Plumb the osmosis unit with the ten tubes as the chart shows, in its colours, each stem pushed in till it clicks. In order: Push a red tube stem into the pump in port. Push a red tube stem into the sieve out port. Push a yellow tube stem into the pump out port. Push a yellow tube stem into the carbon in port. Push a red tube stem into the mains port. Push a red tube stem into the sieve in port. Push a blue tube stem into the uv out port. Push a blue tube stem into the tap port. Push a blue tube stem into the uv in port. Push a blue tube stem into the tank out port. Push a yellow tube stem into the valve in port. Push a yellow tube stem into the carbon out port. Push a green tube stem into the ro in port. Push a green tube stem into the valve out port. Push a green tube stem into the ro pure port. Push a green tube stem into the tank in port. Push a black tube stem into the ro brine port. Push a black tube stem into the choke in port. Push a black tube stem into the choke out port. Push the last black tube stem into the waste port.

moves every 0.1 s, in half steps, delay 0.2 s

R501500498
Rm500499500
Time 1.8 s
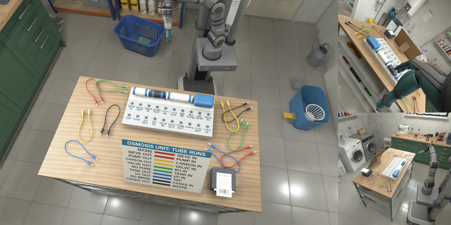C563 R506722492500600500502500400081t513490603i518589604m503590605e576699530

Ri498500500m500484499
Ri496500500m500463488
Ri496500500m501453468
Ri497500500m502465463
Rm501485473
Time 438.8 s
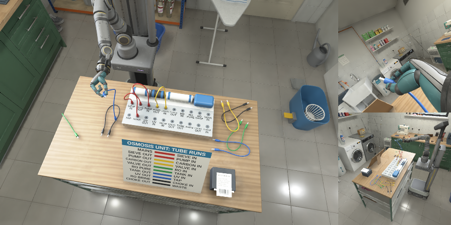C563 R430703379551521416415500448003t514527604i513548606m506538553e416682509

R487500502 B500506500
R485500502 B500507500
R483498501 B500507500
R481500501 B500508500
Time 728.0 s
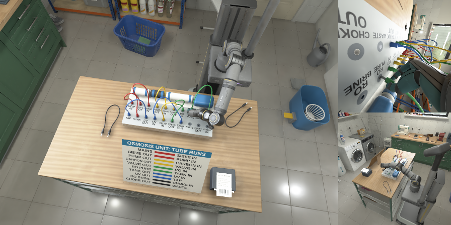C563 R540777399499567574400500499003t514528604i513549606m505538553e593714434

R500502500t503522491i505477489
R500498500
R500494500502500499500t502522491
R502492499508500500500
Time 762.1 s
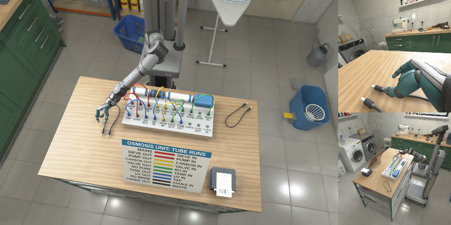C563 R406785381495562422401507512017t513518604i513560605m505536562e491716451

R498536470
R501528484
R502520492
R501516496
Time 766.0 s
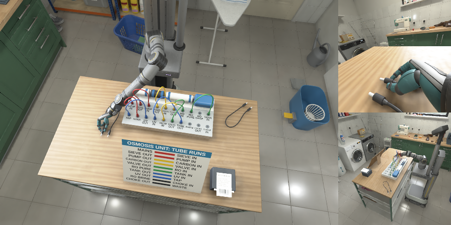C563 R406794373494561421401505512003t514528604i515552605m505537556e490726447

Ri499504501
Ri499505501
hold
Ri498506501
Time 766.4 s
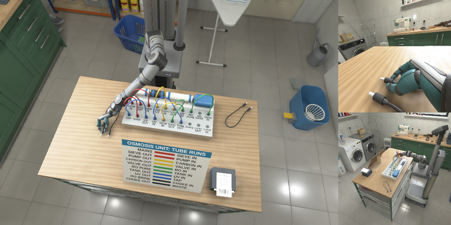C563 R406794373494561421401505512005t514527604i515552605m505537556e490726447

R498510499t498499499
R500512500i498507501
hold
Rt498497501m500500502
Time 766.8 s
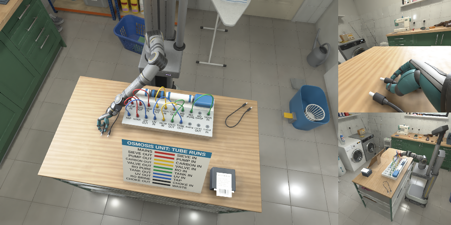C563 R406794373494561421401505512005t513527603i514553604m505537556e490726447

Rt500500501i499501500m500500506
R498512501t501509498i500492498m500500503
Rt501516495i501485495m500500499
hold
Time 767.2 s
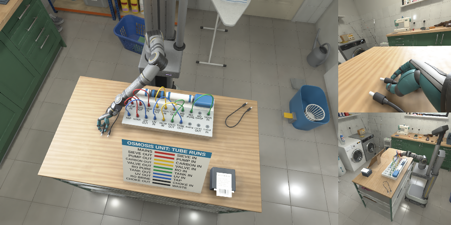C563 R406794373494561421401505512004t514528604i515552604m505536561e490726447

Rt500515494i501485494m500500497
Rt501516494i502484494m500500497
Rt501517493i502483493
Rm500500497
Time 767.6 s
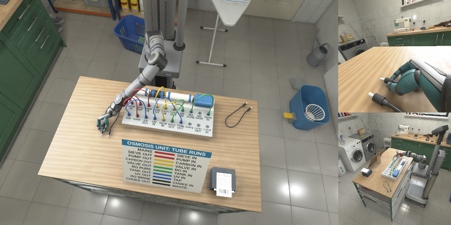C563 R406794373493561421401505512001t514530603i514551604m505537557e490726447

Ri501482493
Rt501517493
Rt502518493m500501499
hold
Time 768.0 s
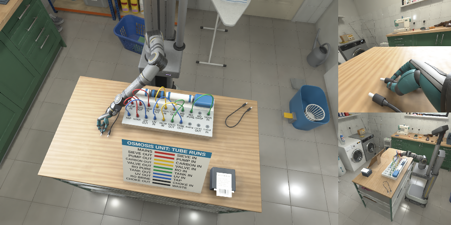C563 R406794373493561421401505512001t513530603i513550604m505537554e490726447

R496504505506500500500
R487492511513498499500
R476472520521498500500
R464450525525498499500i503484493m500500499
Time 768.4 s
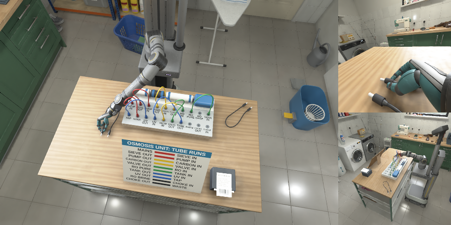C563 R406794373494563423401504512002t513529604i513550604m505537553e489725447

R460426530529496500500t501515494i503485494
R459410534534496499500i503486494
R462396537537494500500t501517493i503484493
R467390536537494500500t502518492i502482492
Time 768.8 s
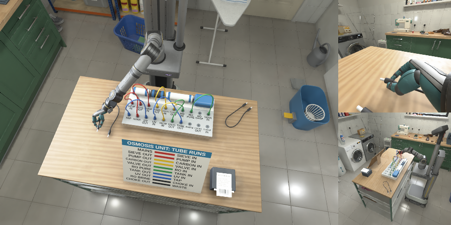C563 R399784379495575434401503511002t513530603i514550604m505537552e476709455

R475390539527496501500
R482394541510502503500
R487398544493506504500t502518493i503484493
R491398545482508505500t502511496i502490496e515450563
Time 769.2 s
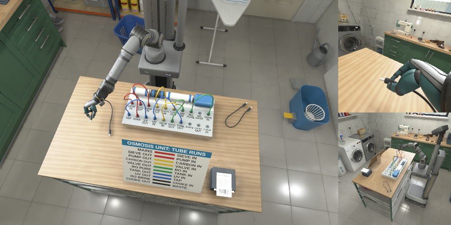C563 R394765386495585447400500509001t513530603i513550604m505537552e467697468

R494400544478508504500t501506498i501495498e519452566
R496398545476508504500
R498398543476506504500
R498398543476508506500t501507498i501493498
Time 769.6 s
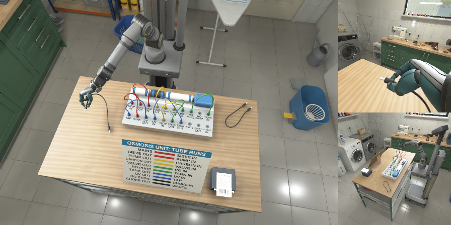C563 R393747393490578438401498514003t513529603i514551604m505537552e470688479

R498398543477508506500
R499400541478508504500i501492498
R501398540478508504500i501493498
R503398540478508504500
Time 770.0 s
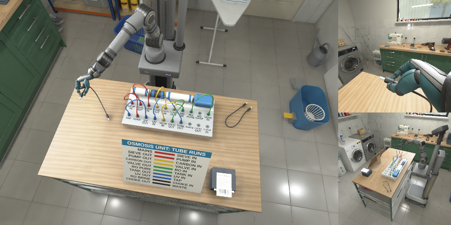C563 R392728401484567428402498519003t513529603i514551604m505537552e474683490

R506398539480508505500t501508498i501493498
R508398538482506503500
R511396536484506504500
R512396537484504504500t501507498
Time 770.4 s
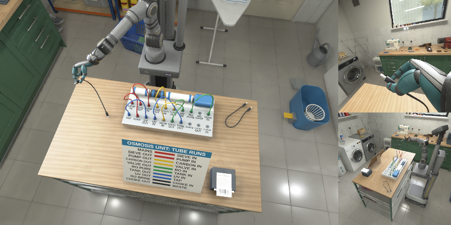C563 R393710408479557421403498524003t513529604i514551604m505537552e477680501

R515396535484506504500i501492498
R515396535482506503500
R515396533482506503500t501508498i501491497
R513396535484506504500
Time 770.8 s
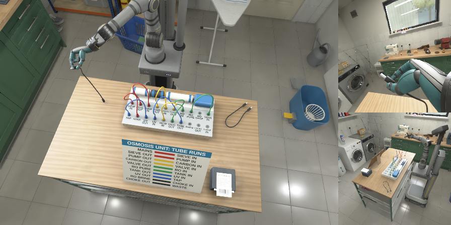C563 R396691414475549416404498527002t513529604i513551605m505537552e479679510

R513396535484504504500
R513396535484506504500
R514406531484504504500
R511418526487504502500
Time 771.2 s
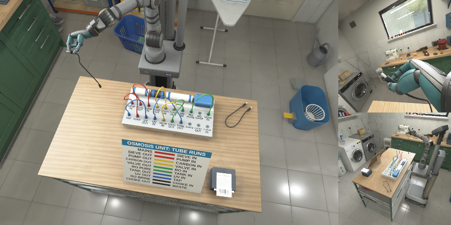C563 R398673421472539413405499530000t513530604i513549604m505537552e480680515

R509436519489504503500
R506450514
R504470509496502501500
R501484504
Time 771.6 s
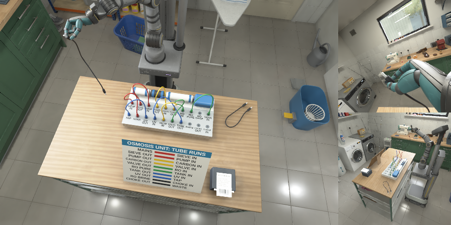C563 R400660425469533411406500533000t513530604i513549604m505537552e481680517

hold
hold
hold
hold
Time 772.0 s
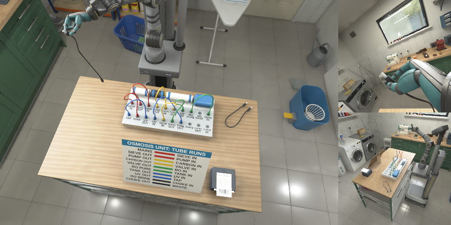C563 R400658426469532411406500533000t513530604i513549604m505537552e481680517

hold
R499500496
hold
hold
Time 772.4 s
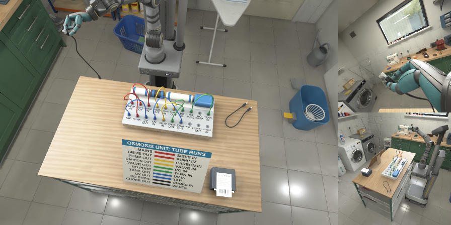C563 R400658426469532410406500533000t513530604i513549604m505537552e481680517

hold
hold
hold
hold
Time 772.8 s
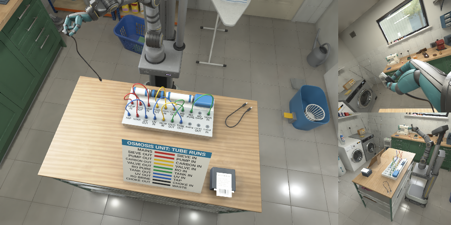C563 R400658425469532411406500533000t513530604i513549604m505537552e481680517

hold
hold
hold
hold
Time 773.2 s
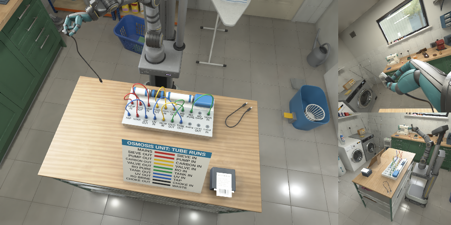C563 R400658425469532411406500533000t513530604i513549604m505537552e481680517

hold
hold
hold
hold
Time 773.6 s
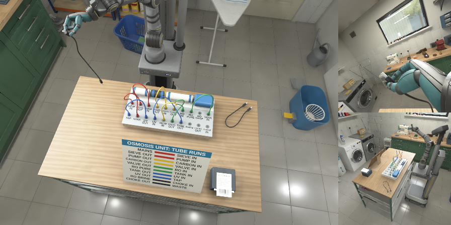C563 R400658425469532411406500533001t513530604i513549604m505537552e481680517

hold
hold
Rt502508497i501493498
hold
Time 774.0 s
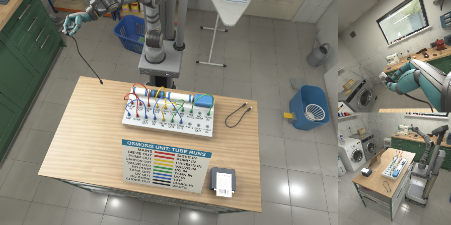C563 R400658425469532411406500533001t513530604i513549604m505537552e481680517

hold
hold
hold
hold
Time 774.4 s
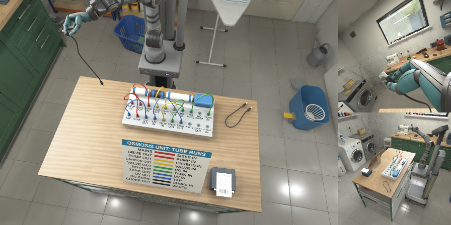C563 R400658425469532411406500533000t513531603i513550605m505537552e481680517

hold
hold
hold
hold
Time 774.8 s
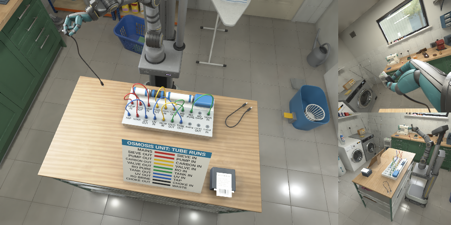C563 R400658425469532411406500533001t513531603i513550605m505537552e481680517

hold
hold
hold
hold
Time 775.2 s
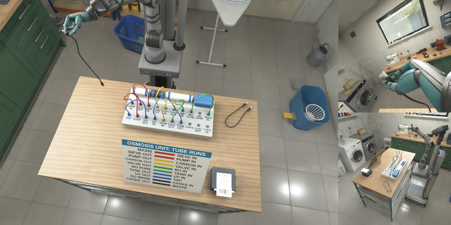C563 R400658425469532411406500533001t513530603i513550605m505537552e481680517

hold
Rt500507498i501491497
hold
hold
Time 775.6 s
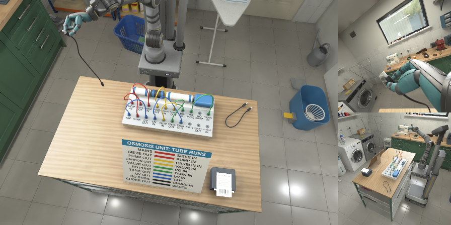C563 R400658425469532411406500533001t513530603i513550605m505537552e481680517

hold
hold
hold
hold
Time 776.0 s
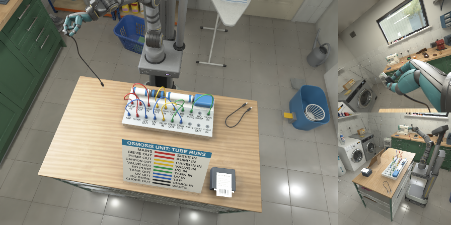C563 R400658425469532411406500533002t512530604i513550605m505537552e481680517

hold
Rt503509497
hold
hold
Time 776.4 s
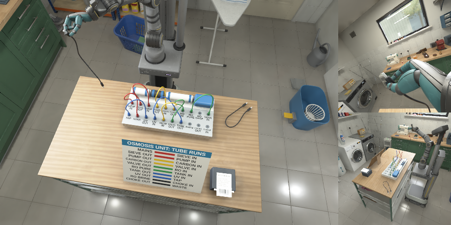C563 R400658425469532411406500533002t512529604i513550605m505537552e481680517

hold
hold
hold
hold
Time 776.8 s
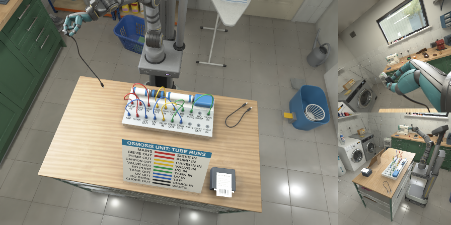C563 R400658425469532411406500533002t513529604i513550605m505537552e481680517

hold
hold
hold
hold
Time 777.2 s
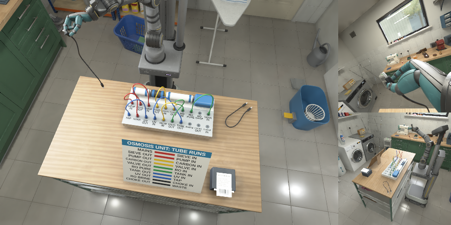C563 R400658425469532411406500533003t513529604i513551605m505537552e481680517

hold
hold
hold
hold
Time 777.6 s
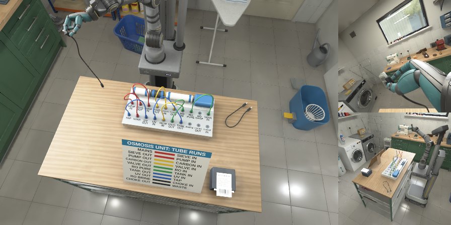C563 R400658425469532411406500533003t513529604i513551605m505537552e481680517

hold
hold
hold
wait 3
Rt501509498
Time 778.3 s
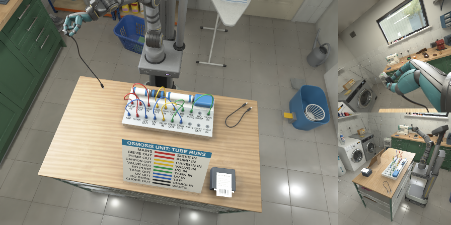C563 R400658425469532411406500533003t513529604i513551605m505537552e481680517

hold
hold
hold
hold
hold
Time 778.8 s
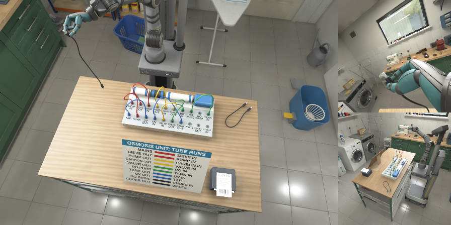C563 R400658425469532411406500533003t512528604i513550605m505537552e481680517

hold
hold
hold
hold
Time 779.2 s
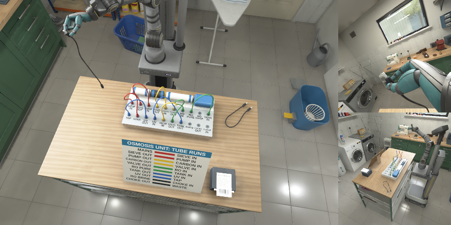C563 R400658425469532411406500533003t512528605i513550605m505537552e481680517

hold
hold
hold
hold
